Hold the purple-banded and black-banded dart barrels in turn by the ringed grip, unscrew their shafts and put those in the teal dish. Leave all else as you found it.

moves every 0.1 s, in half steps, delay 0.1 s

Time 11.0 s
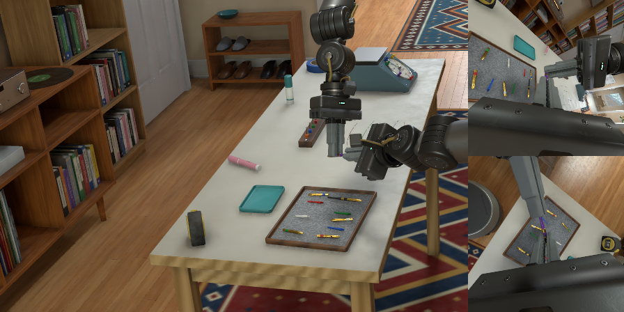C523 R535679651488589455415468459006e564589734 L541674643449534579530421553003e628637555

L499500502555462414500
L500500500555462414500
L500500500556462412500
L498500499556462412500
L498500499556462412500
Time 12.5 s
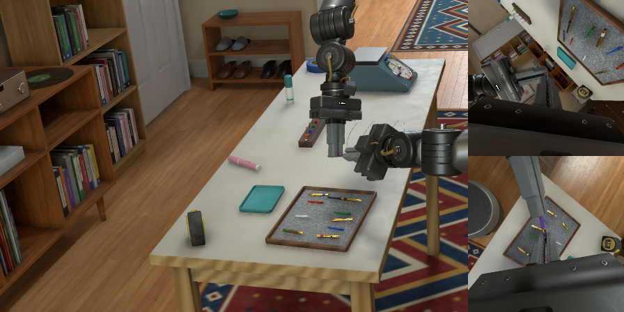C523 R535679651488589455415468459006e564589734 L541674643449534579467577446003e634644566

L503500499556462412500e503502499
L503500499554464416500e502502501
L501498496550468422500e501500496
L501498496533480450500
L501498498514492480500
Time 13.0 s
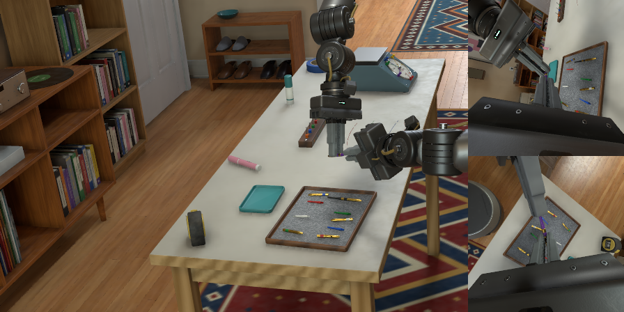C523 R535679651489588455415468459006e564589734 L541674642449534579545589491003e634645566

L503498499
hold
L503500499499500502511
hold
L500500500499502502500
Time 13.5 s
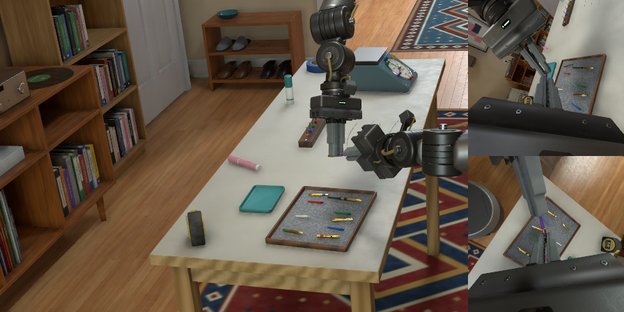C523 R535679651489589455415468459006e564589734 L541674642449534579549587494003e635645566

L500500500485512524500e491490484
L499500502466524553500
L500500500454530575500
L501498498448534585500
L501498498444538588500
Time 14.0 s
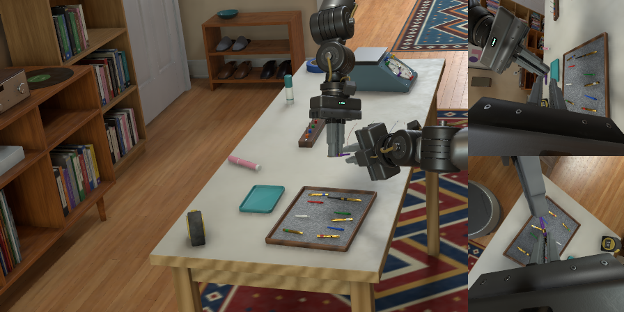C523 R535679651488589455415468459006e564589734 L541675643449534579506593464014e632642560

L501500498443538586500
L500500500444538588500e479470471
L500500500444538588500
L500500500444538588500
L500498500445536586500
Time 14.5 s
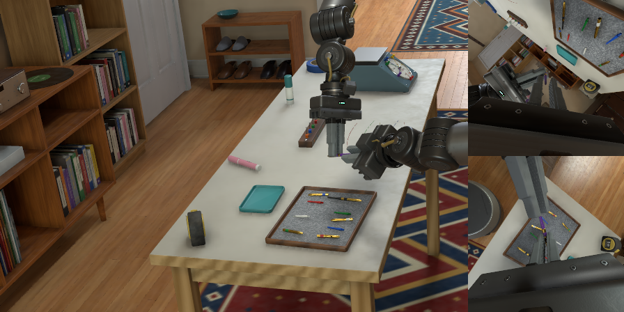C523 R535679651489589455415468459006e564588734 L541674643449534579429535439014e627635554

L501498498444536588500
L500500500444538588500e478466485
L500500500444538588500
L500500500444538588500
L502500501444536588500
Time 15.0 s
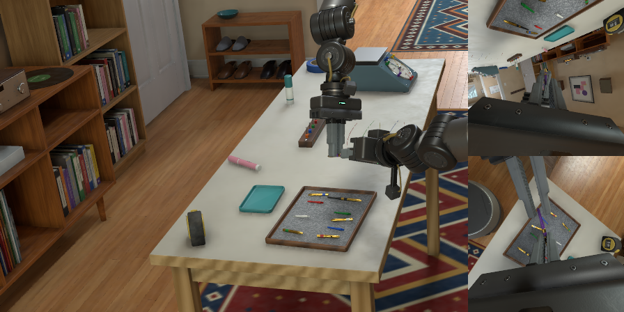C523 R535679651489589455415468459006e564589734 L541674643449534579422443474014e621626550

L502500501444536588500e478462503
L500500500445538586500
L500498500444538588500
L500500500444538588500
L501500498444536588500e492484505
